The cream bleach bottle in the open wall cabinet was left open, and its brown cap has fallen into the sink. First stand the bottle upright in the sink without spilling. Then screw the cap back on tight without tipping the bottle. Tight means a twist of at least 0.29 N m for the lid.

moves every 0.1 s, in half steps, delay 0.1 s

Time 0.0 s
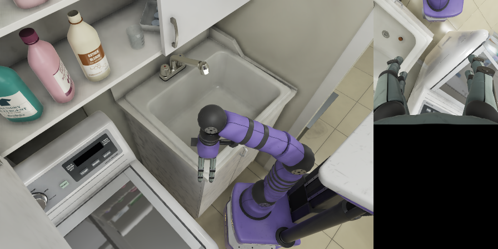C558 R516700339500600500497500400126t518426647i518574647m482574647r482426647e586681331

hold
R500496500
R500488500e500490500
R500478500e502476500
R500468500e502466500
R500460500e500462500
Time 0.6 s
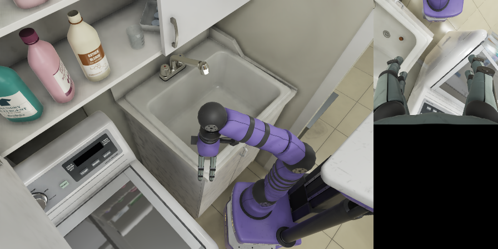C558 R516697339500600500497500400126t518426647i518574647m482574647r482426647e586678331

R500452500e496460500
R500448500e494460499
R500454500e498458500
R502460500e502458500
R502460500e502460500
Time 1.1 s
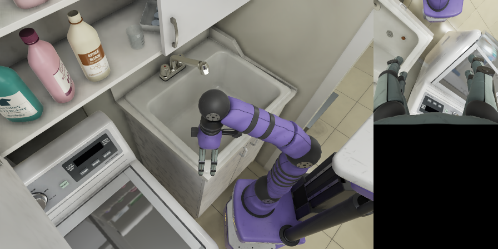C558 R516684339500600500497500400126t518426647i518574647m482574647r482426647e585667331

R500458500e500460500
R500460500e500460500
R500460500e500460500
R500458500e500460500
R500460500e502458500
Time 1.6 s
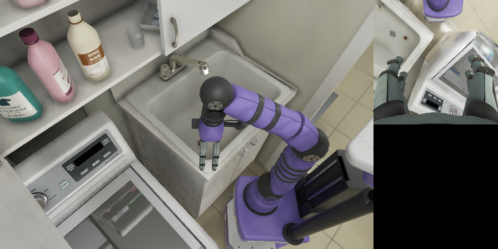C558 R516672339500600500497500400126t518426647i518574647m482574647r482426647e585656331

R500460500e502458500
R500456500e500458500
R500456500e500458500
R500458500e500458500
R500460500e502458500
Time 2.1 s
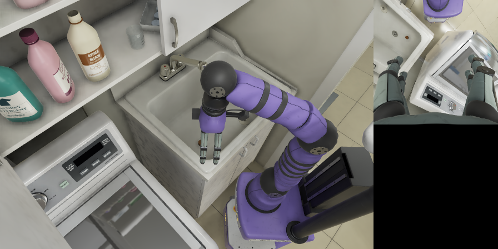C558 R516661339500600500497500400126t518426647i518574647m482574647r482426647e585644331

R500458500e500458500
R502458500e500458500
R502462500e502460500
R500470500e506460499
R500480500e506470499
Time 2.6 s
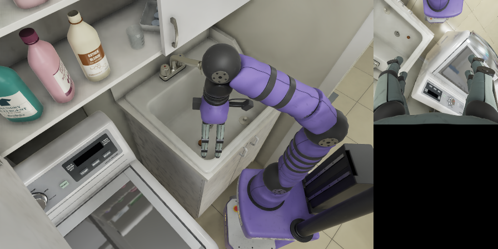C558 R516650339500600500498500400126t518426647i518574647m482574647r482426647e586633332

Re504486498
hold
hold
R494496503500502504500t500502500i500498500m500498500r500502500
R487492509501502508500t500508500i500492500m500492500r500508500
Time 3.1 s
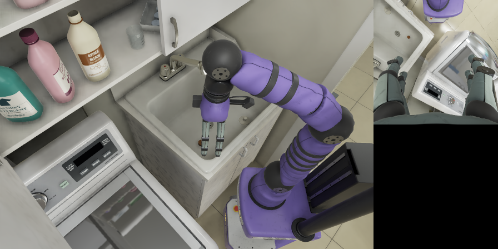C558 R516648339500600500497500400126t518426647i518574647m482574647r482426647e587629331

R478488518500504514500t500512500i500488500m500488500r500512500
R467484527502508520500t500511500i500489500m500489500r500511500
R456480533501510526500t500507502i500488503m500488503r500512503
R448478537503512530500t500495500i500500499m500500499r500500499
R446476538504512533500t500498499i500500499m500500499r500500499
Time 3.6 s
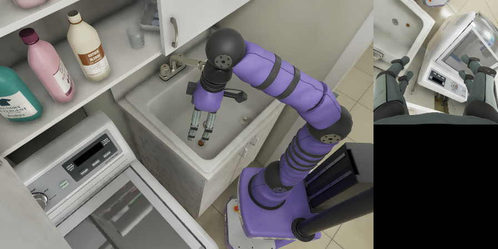C558 R506644346482598502491500400103t518440648i518558648m482558648r482442648e586629332

R448476539504512533500t500500498
R448476539504512533500t500504500i500498500m500498500r500502500
R446476536506512533500t500518502i500475501m500475501r500525501
R446476536508512533500t500502500i500501500m500501500r500499500
R446476538508512533500t500498499
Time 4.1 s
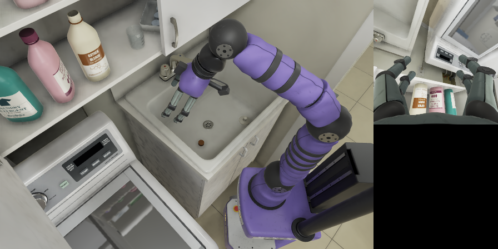C558 R492639355456590509480500402096t518442648i518554648m482554648r482446648e586629332

R446478538508512533500
R446478538508512533500
R446478536511512531500
R446478536511512531500
R444480536511512531500
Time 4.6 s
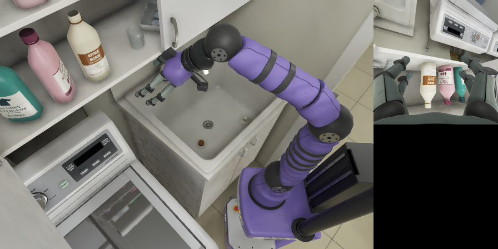C558 R476632366434572521469500405103t518440647i518560647m482560647r482440647e586629332

R446480536511512531500
R452482531511510527500
R461484526510510523500
R474488519508506515500
R483492510505504509500
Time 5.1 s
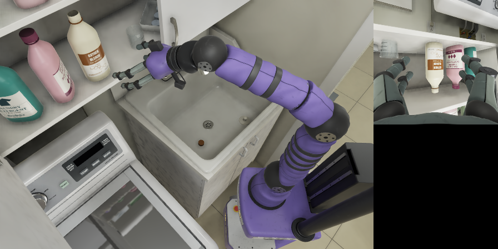C558 R462626375420550535460500409104t518440647i518560647m482560647r482440647e584629332

R491498505
R498500502
hold
hold
hold
R496500504t500503500i500498500m500498500r500502500
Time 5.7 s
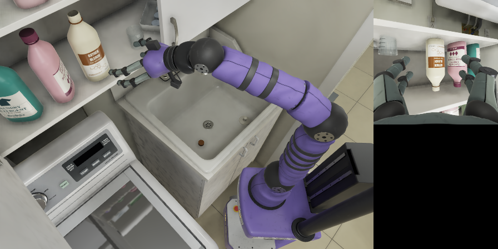C558 R459625377419546537458500409104t518440647i518560647m482560647r482440647e583629333

R487500507t500505501i500495501m500495501r500505501
R474500513t500517501i500477501m500477501r500523501
R464498520t500501500i500499500m500499500r500501500
R449500529t500511500i500482500m500482500r500518500
R438500533t500492499i500510499m500510499r500490499
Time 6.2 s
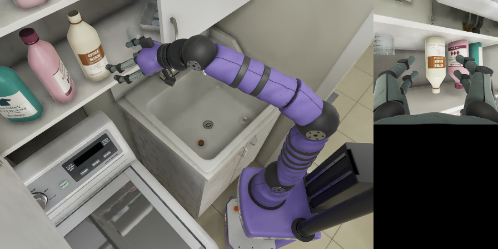C558 R455625379419546537458500409081t518451648i518548648m482548648r482452648e578629334

R434500535
R434500533502500502500
R440500530i500505499m500505499r500495499
R445500526
R451498523
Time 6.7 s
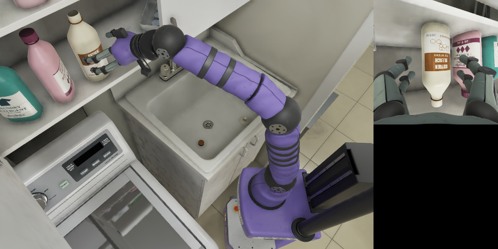C558 R437625389419546537458500409096t518444647i518556647m482556647r482444647e558634341

R460498520
R470498513
R483500508
R494500503
hold
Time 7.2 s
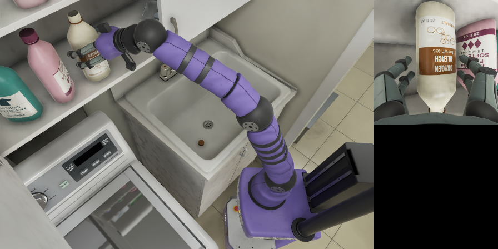C558 R427625393419545538458500409096t518444647i518556647m482556647r482444647e545640346

R500498500
hold
hold
hold
R498498496
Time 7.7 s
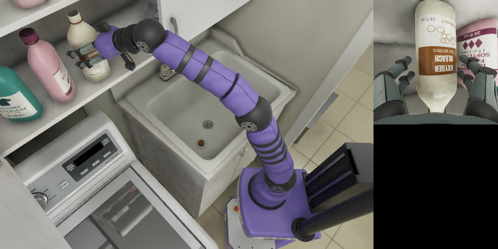C558 R427625393419545538458500409096t518444647i518556647m482556647r482444647e544640346

R497500494
R499500494
hold
hold
hold
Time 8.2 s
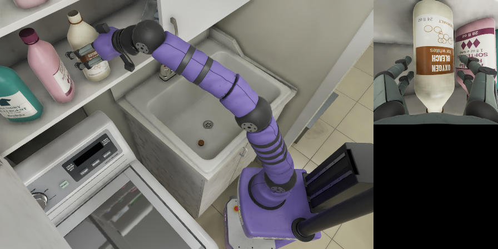C558 R426625392419545538458500409096t518444647i518556647m482556647r482444647e544640345

Rt500506500i500498500m500498500r500502500
Rt500509500i500496500m500496500r500504500
Rt500507500i500496500m500496500r500504500
Rt500502500i500496500m500496500r500504500
Rt500495500i500496500m500496500r500504500
Ri500496500m500496500r500504500
Ri500495500m500495500r500505500
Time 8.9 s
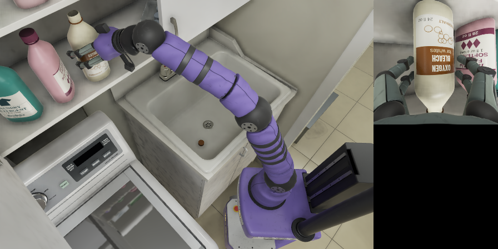C558 R426625392419545538458500409086t518448647i518551647m482551647r482449647e544640345

Ri500495500m500495500r500505500
Ri500495500m500495500r500505500
Ri500495500m500495500r500499500
Ri500495500m500495500
Ri500495500m500495500
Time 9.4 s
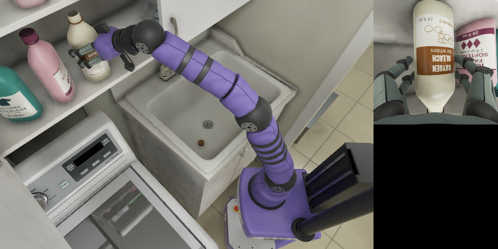C558 R426625392419545538458500409082t518446647i518544647m482544647r482452647e544640345

Ri500495500m500495500
Ri500501500m500495500
Ri500501500m500495500
Rt500510500i500493499m500493499r500508500
Rt500518499i500481497m500482497r500520499
